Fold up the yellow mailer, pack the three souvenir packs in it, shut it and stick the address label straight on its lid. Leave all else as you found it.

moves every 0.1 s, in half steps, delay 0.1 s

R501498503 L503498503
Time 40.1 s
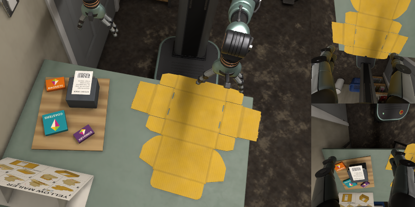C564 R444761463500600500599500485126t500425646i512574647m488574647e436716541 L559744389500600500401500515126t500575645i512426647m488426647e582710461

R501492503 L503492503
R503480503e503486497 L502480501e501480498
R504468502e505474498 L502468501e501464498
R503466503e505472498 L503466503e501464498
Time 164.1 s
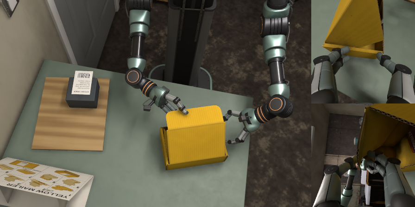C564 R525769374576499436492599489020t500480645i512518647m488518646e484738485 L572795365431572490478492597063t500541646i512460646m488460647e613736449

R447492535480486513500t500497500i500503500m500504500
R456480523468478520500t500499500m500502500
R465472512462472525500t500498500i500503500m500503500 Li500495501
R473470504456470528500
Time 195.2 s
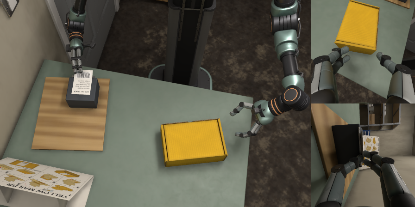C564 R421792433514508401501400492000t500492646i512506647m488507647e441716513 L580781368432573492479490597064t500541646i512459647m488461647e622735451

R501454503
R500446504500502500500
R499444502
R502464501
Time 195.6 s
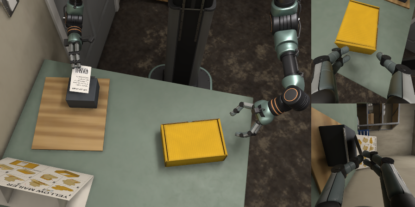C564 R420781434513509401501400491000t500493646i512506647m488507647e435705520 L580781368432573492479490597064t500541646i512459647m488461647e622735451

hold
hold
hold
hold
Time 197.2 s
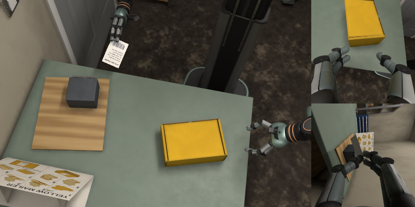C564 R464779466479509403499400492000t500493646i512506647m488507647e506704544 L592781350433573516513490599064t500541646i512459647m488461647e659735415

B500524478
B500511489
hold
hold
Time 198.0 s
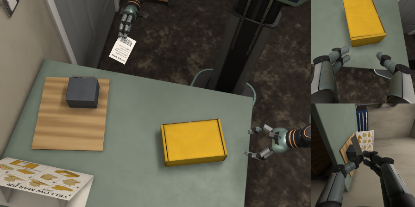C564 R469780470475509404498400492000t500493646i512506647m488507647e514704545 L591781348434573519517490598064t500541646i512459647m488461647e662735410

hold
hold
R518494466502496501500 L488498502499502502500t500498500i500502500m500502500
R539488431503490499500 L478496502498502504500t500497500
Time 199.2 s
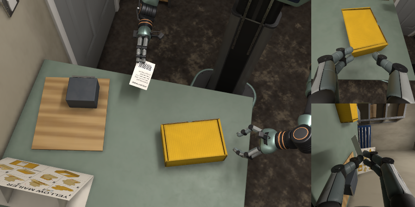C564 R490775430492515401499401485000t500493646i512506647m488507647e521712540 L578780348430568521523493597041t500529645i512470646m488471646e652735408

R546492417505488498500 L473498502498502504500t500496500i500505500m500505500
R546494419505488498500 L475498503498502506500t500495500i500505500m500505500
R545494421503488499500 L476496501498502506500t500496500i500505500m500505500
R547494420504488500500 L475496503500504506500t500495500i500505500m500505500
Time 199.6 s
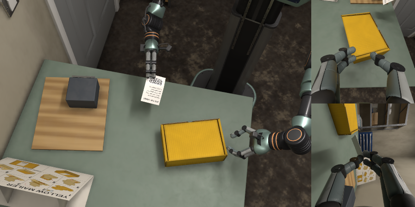C564 R500774412500517401499401483000t500493646i512506647m488507647e528722532 L572780348428566521524495597030t500524645i512476646m488477646e647735408

R547496420504488500500 L475496503t500496500i500505500m500504500
R545498421504488500500 L475496503498502504500t500496500i500505500m500505500
R544500423504488500500 L473496502498502506500t500496500i500505500m500504500
R543500427504488500500 L473496502498504506500t500498500i500501500m500501500
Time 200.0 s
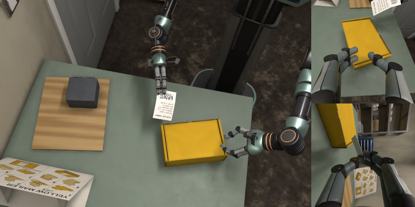C564 R510774394508520402501402480000t500493646i512506647m488507647e537731518 L566780348426564523527497596020t500519645i512482646m488482646e643735407

R542500428504488500500 L473496502498504504500t500493498i500505499m500505499
R537502435505490498500 L476496501500502504500t500496500i500505500m500504500
R536502437504490500500 L476496501500502506500i500504500m500504500
R539502436504490500500 L475496503498502506500t500498501i500504500m500504500
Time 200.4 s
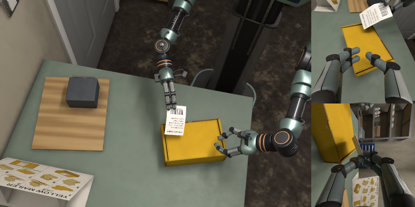C564 R519774379515522404501403478000t500493646i512506647m488507647e543737503 L560779348424561524529498596011t500514645i512486646m488486646e639734406

R537502435504490500500 L473498502498502504500t500497500i500504500m500504500
R537502435504490500500 L475498503498504504500t500496500i500504500m500504500
R538502433504492500500 L486496503t500496500i500504500m500504500
R535502441503492499500 Lt500496500i500504500m500504500
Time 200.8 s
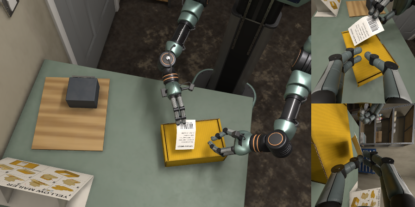C564 R527775364522525406503403475000t500493646i512506647m488507647e548739488 L555779349423559525531500595003t500511645i512490646m488490646e635733405

R523500464 L501498503t500496500i500504500m500504500
Lt500496500i500504500m500504500
Lt500498499i500502499m500502499
Lt500493497i500506498m500506498
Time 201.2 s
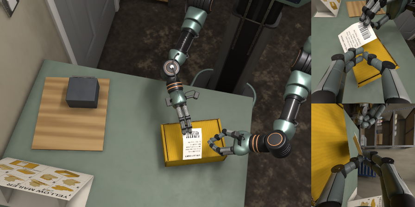C564 R530775359524525406503403475000t500493646i512506647m488507647e549739483 L556779349423559525531500595000t500506645i512494646m488494646e635733405

Lt500488494i500510496m500510496
Lt500486493i500511495m500511495
R500504504 Lt500494497i500505498m500505498
R499512513 Lt500500501i500499500m500499500
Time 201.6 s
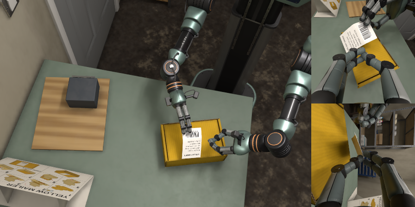C564 R530776359524525406503403475000t500493646i512506647m488507647e549739483 L555779349423559525531500595000t500503644i512497645m488497645e635733405

R499518519
R499520519
R500518517 Li500501500m500501500
R500518517 Lt500499499
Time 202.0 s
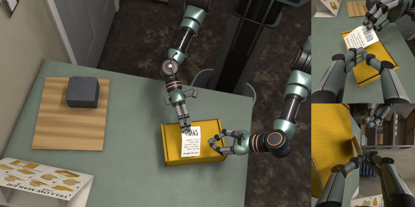C564 R530780363524525406503403475000t500493646i512506647m488507647e548739486 L555779349423559525531500595000t500504645i512495646m488495646e635733405

R500520517 Li500502500m500502500
R499518519
R500514515
R501506509
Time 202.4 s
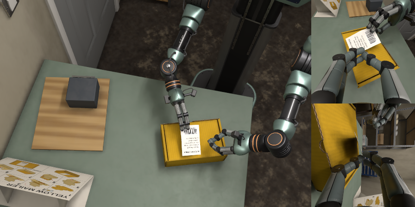C564 R529784366524525406503403475000t500493646i512506647m488507647e547739487 L555779349423559525531500595000t500505645i512496646m488496646e635733405

hold
hold
hold
L475502498500496500500
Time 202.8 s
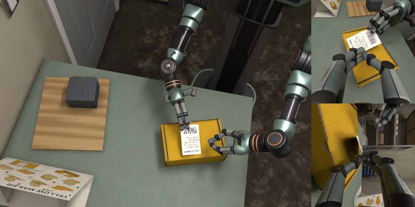C564 R529785366524525406503403475000t500493646i512506647m488507647e547739488 L555779349423559525531500595000t500505645i512496646m488496646e635733405

L450504497500492500500
L437506496500490500500
L439508497500488500500
L441506496500490500500
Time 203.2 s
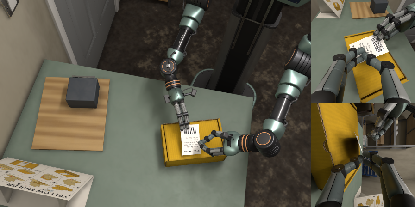C564 R529785366524525406503403475000t500493646i512506647m488507647e547739488 L543781347422559520524499597000t500505645i512496646m488496646e627730404

R502498501 L443506496498490499500
L448510496497490501500
L455520499500492500500
R503498499 L475528498500496500500
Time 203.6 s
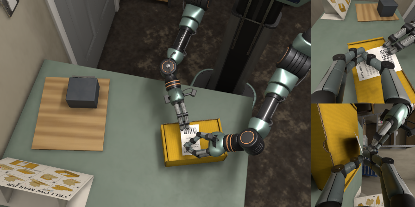C564 R529785366524525406503403475000t500493646i512506647m488507647e547739487 L531784346421559515518500598000t500505645i512496646m488496646e619727402

R502498496 L492532499
R501498492 L502530501
R503498488 L504522502
R503498488 L504518502
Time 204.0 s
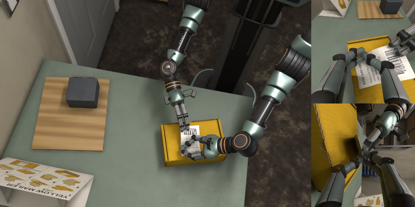C564 R530785364524525406503403475000t500493646i512506647m488507647e547739486 L530791346420559515518500598000t500505645i512496646m488496646e618724398

R502498490 L504516502
L505516504
L507514505
L509514506
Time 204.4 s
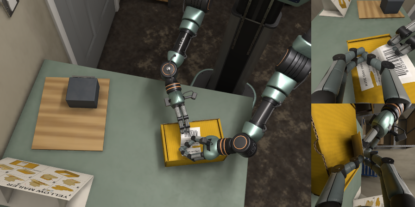C564 R530785363524525406503403475000t500493646i512507647m488507647e547739484 L530791346420558514518501598000t500505645i512496646m488498645e617723396

L509512506
L510498506
L514486508
L527480509
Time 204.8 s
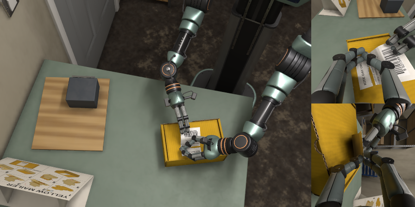C564 R530785363524525406503403475000t500493646i512506647m488507647e547739484 L531791346420559514518500598000t500505645i512496646m488496646e619725399

L541482510
L549492511
L544500509
L530510506
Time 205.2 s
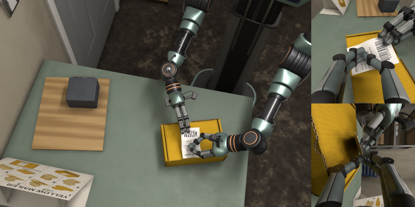C564 R530785363524525406503403475000t500493646i512506647m488507647e547739484 L541789348421559514517500598000t500505645i512496646m488496646e625731405

L510518502
L502522501
L502520501
L505518504
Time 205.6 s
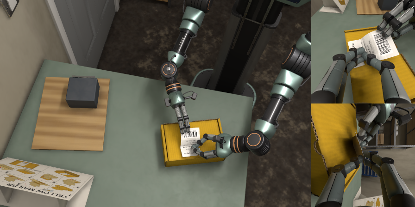C564 R530785363524525406503403475000t500493646i512506647m488507647e547739484 L541792347420558514517500598000t500505645i512496646m488498645e626730404

hold
L509518506
hold
hold
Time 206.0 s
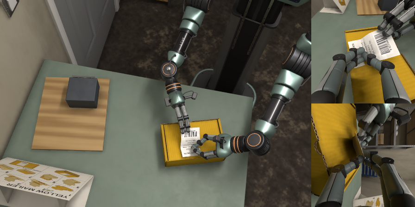C564 R530785363524525406503403475000t500493646i512506647m488507647e547739484 L541792347420558514518501598000t500505645i512496646m488498644e626730403

Lm500498501
hold
hold
L509506506
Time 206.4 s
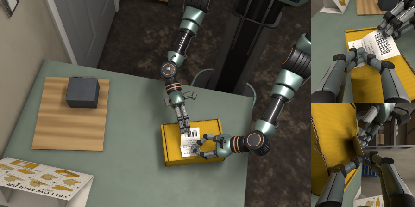C564 R530785363524525406503403475000t500493646i512506647m488507647e547739484 L541792347420558514518501598000t500505645i512496646m488498644e626730403

R502498501 L509498506t500499499
R504498506500504500500 L507494505
R509498510500508500500 L504492506
R512496513500510500500 L501492509
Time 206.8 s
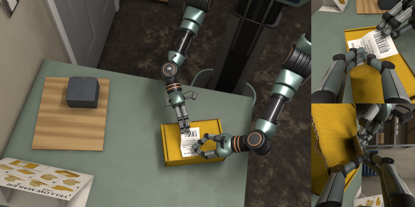C564 R530785364521526406502403474000t500493646i512506647m488507647e549739486 L542791348420559514518500598000t500505644i512496646m488496645e627731405

R510496513499510502500 L501494509
Lt500498500
R501500503500502500500 Lm500501500
hold
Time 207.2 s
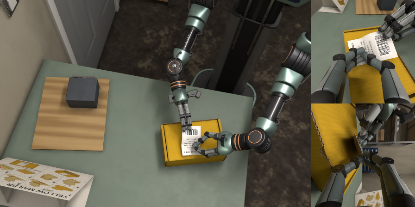C564 R531785365516526405501403474000t500493646i512506647m488507647e552738487 L542790349420559514518500598000t500505645i512496646m488496646e627731406

hold
R504498502 L501504503
R505498504500502500500 L501510503
R505498504 L502514501
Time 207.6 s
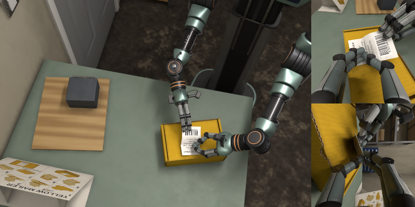C564 R532785365516526405501403474000t500493646i512506647m488507647e553738487 L542791349420559514518500598000t500505645i512496646m488497645e627731406

L504518502t500498499
L503518503
hold
hold
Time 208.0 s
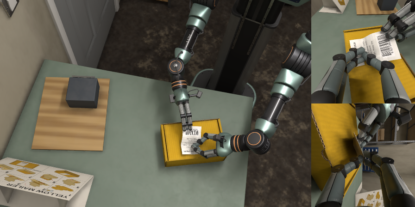C564 R532785365516526405501403474000t500493646i512507647m488507647e553738487 L542792348420558514517501598000t500505645i512496646m488499644e626730405

Lt500498499m500498502
R500498500i500497499m500498500
R500494500t500501500i500499500m500499500 Lm500497502
R500492500t500499500i500501500m500501500 Lt500498499
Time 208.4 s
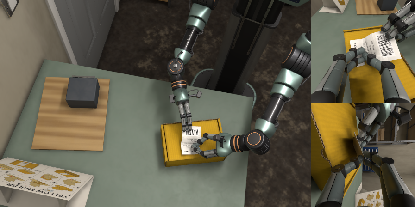C564 R532784365516526405501403474000t500492646i512507648m488508647e553738487 L542792348420558514517501598000t500506645i512496646m488499644e626730404

R500490500t500498500i500502500m500502500
R500490500t500500499i500500499m500500499 Lt500499499
R499490502t500500499i500501500m500501500
R499490502t500496499i500507500m500506500
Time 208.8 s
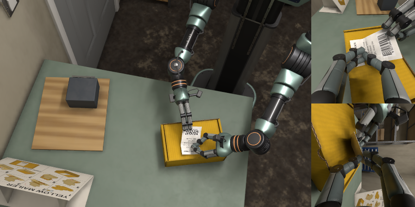C564 R532783365516526405501403474002t500488647i512507647m488508647e554738488 L542792348420558514517500598000t500506645i512496646m488499644e626730404

R493492501t500487499i500514500m500514500 Lm500496502
R489496500t500487498m500512500
R485498500t500489498
R486500498
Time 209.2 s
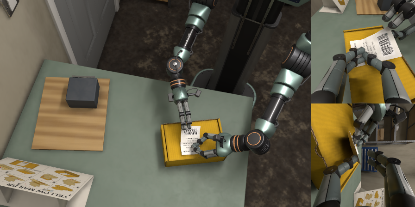C564 R530782365516526405501403474028t500475645i512520647m488520647e552738488 L542792348420558514517500598000t500506644i512496646m488499643e626730404

R487500499
R487498499t500501499
Rt500503499
Rt500505499
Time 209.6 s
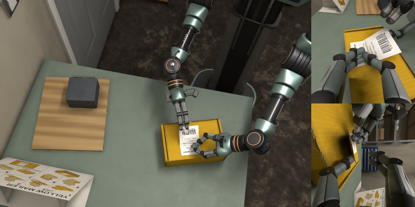C564 R528782365516526405501403474033t500471645i512521647m488521647e550739487 L542792349420558514517500598000t500506644i512496646m488499643e626730405

Rt500506499 L507516505
Rt500507500 Lt500499500
Rt500507500 Lm500496503
Rt500507500
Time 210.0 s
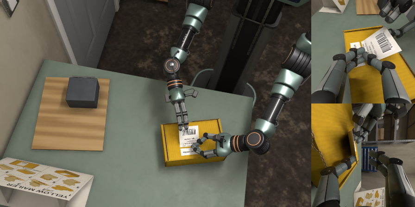C564 R528782365516526405501403474029t500475645i512521647m488521647e550739487 L541792348420558514517500598000t500506645i512496646m488499643e626730404

Lt500499499
Rt500505499
Rt500505499
Lm500495503
